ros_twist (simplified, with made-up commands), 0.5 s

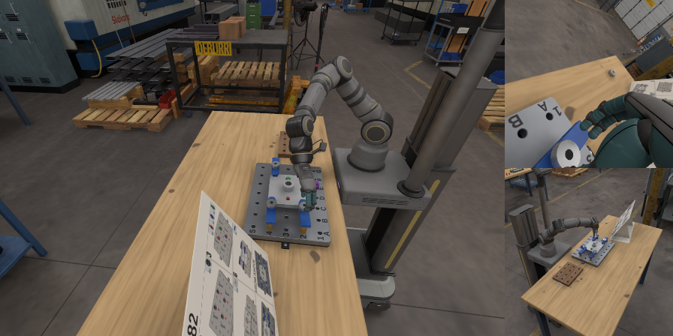R 331 349 106, 0 0 -100, -22 98 0, 43, tips 13 12 105, 20 66 106, 5 67 105. Base. Camera 417 882 633, 10 -78 -61, -99 -12 -1

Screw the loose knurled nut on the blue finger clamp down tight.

twist: {linear: {x: 0.000, y: -0.002, z: -0.033}, angular: {x: 0.00, y: 0.00, z: 0.44}}
gripper: {position: 0.043}
thumb: {thumb_x: 0.000, thumb_y: 0.000, thumb_z: 0.000}
index: {index_x: 0.000, index_y: 0.000, index_z: 0.000}
middle: {middle_x: 0.000, middle_y: 0.000, middle_z: 0.000}
cmd_vel: {linear: {x: 0.000, y: 0.000}, angular: {z: 0.000}}
